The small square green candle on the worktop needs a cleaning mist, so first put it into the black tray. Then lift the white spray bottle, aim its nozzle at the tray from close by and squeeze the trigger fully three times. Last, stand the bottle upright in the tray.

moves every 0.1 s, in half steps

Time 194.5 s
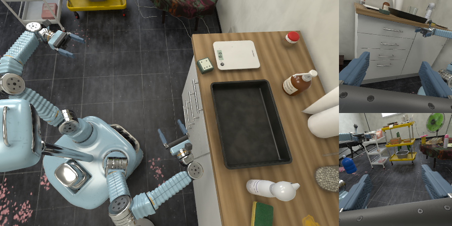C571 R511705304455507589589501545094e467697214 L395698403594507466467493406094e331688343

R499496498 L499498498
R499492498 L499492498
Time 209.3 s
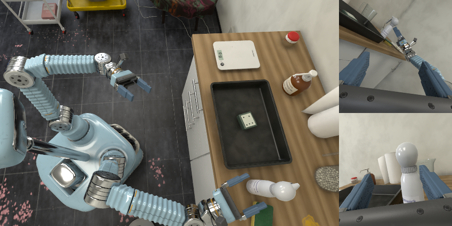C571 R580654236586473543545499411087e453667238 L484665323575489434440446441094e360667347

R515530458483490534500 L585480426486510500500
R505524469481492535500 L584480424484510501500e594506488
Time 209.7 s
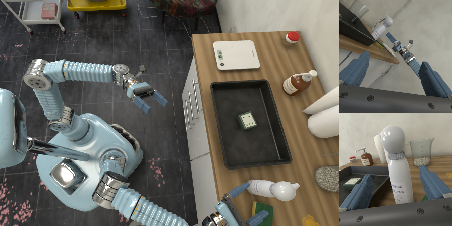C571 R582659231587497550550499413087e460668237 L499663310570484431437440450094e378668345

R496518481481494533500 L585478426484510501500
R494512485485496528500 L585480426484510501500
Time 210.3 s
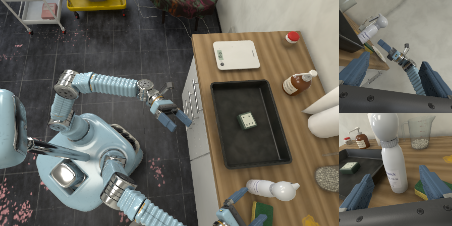C571 R582663227583521552553500415087e466670236 L522658290564475427435433465094e404676339

R496494501 L509494491
hold
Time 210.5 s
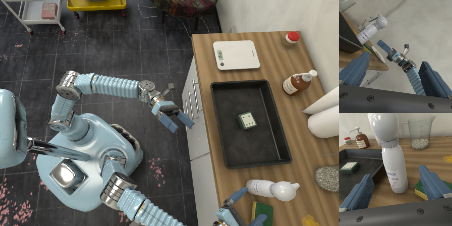C571 R581663227583521552553500415087e466670236 L523658289564475427435433466094e406677338

hold
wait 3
L496494501
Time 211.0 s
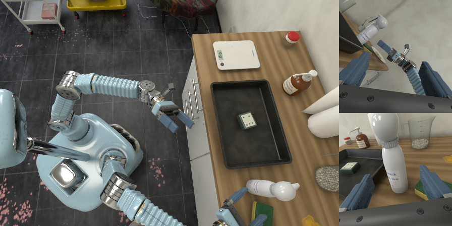C571 R581663227583521552553500415087e466670236 L523658289564475427435433466094e406677338

L496492501
hold
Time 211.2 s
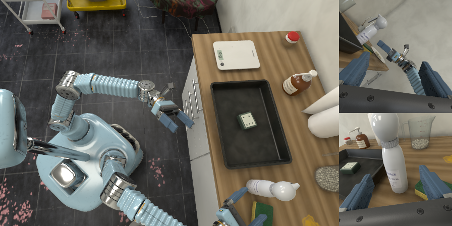C571 R581663227583521552553500415087e466670236 L523657289564475427435433466094e405677338

hold
hold
R518502515500500500497
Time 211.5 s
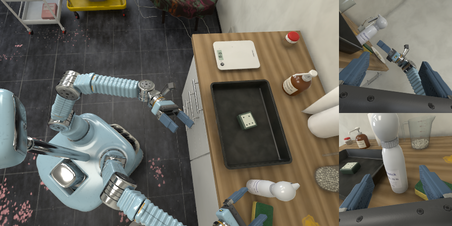C571 R582663227583521552553500415087e466670236 L523657289564475427435433466094e405677338

R538508530
R557518543
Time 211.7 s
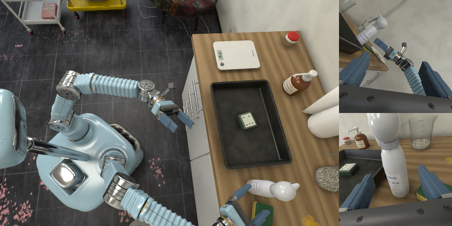C571 R585664230583521552553500415084e468671236 L523657289564475427435433466094e405677338

R562520542
R555518537499500498500
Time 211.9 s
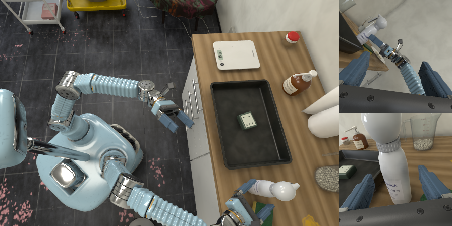C571 R591666234583521552553501415084e472672236 L523657289564475427435433466094e405677338

R546514531
R531508523
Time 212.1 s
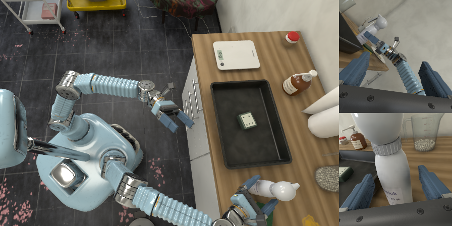C571 R597668237583521552553500415084e476674237 L523657289564475427435433466094e405677338

R520504515
R510498508
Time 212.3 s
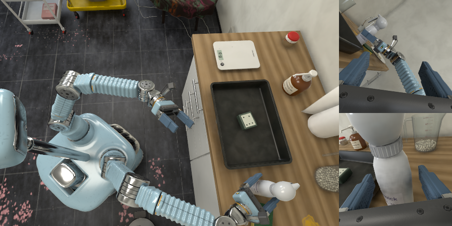C571 R600669239583521552553500415084e477675237 L523657289564475427435433466094e405677338

hold
hold
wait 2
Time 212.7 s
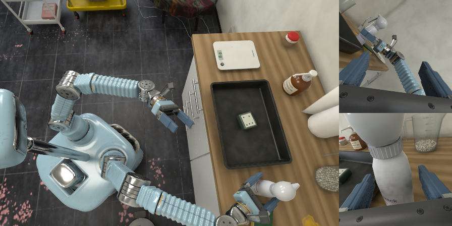C571 R600669240583521552553500415084e478675237 L523657289564475427435433466094e405677338

hold
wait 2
R494496499500500500460
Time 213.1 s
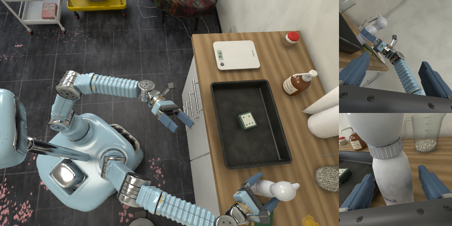C571 R600669240583521552553500415084e478675237 L523657289564475427435433466094e405677338

R496496498500500500460
R497496500500500500460
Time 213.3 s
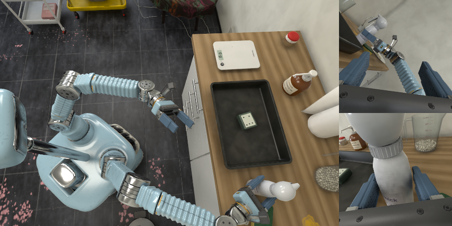C571 R600669239583521552553500415062e478675237 L523657289564475427435433466094e405677338

R497496500500500500470
hold
hold
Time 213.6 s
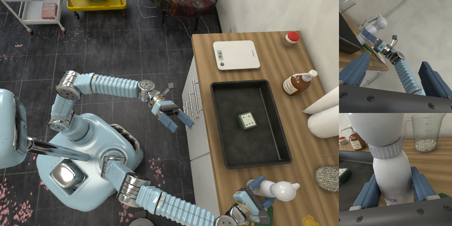C571 R600669239583521552553500415056e478675237 L523657289564475427435433466094e405677338

R497484500502500499500
R497460500502500496500
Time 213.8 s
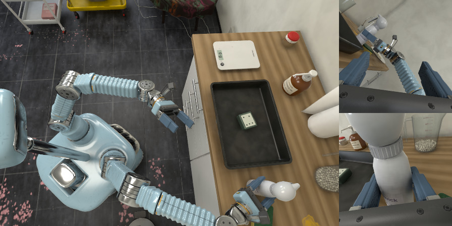C571 R600669239583521552553500415056e478675237 L523657289564475427435433466094e405677338

R494426502504500492500
R488398504506500491500
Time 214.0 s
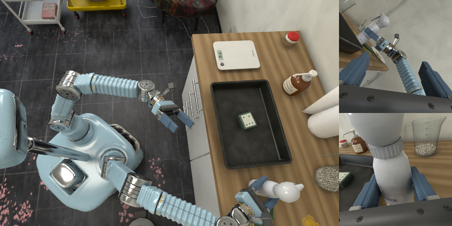C571 R600665239583520552553500415056e479676237 L523657289564475427435433466094e405677338

R464400511504500495500
R428428523498500504500
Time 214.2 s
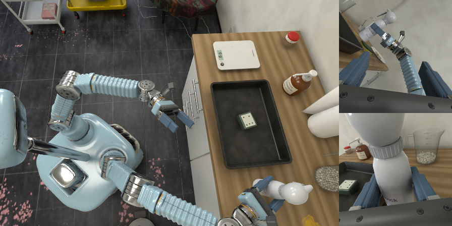C571 R598653240583517552553500415056e481676237 L523657289564475427435433466094e405677338

R396458534492498513500
R383480536489498520500
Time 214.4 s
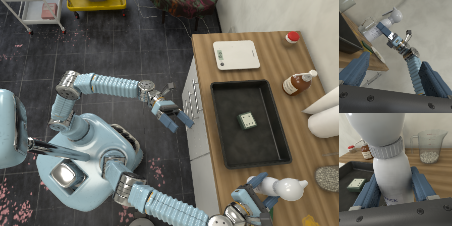C571 R588649244583521552553500415056e472672238 L523657289564475427434433466094e405677338

R383494536489498522500 L497498500
R382500541488498525500e406472509
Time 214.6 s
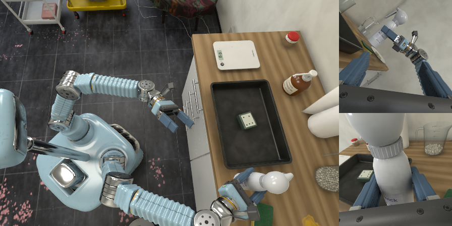C571 R577648247581529551553501415056e461669238 L523657289564475427435433466094e405677338

R383510546487498526500e414478517
R385520549485498528500
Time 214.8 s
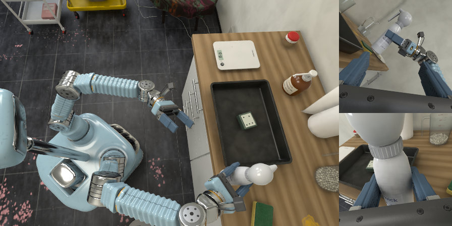C571 R565649251578538550554502416056e452666239 L523657289564475427434433466094e405676338

R388532552485498530500 L503498493
R393540553483498531500 L512498482
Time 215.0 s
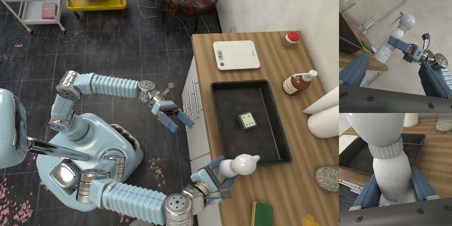C571 R554652257573548548554503416056e443665241 L523657289564475427435433466094e406677338

R399550554483498531500 L521500471
R403558556484496533500 L526502467
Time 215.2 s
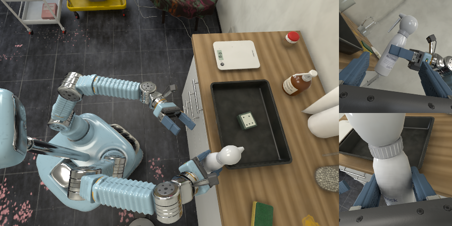C571 R545657262568558545553504416056e437665244 L525658286564475427435433466094e408678337

R415556553486498529500 L520500473
R434546542489498522500 L510498486
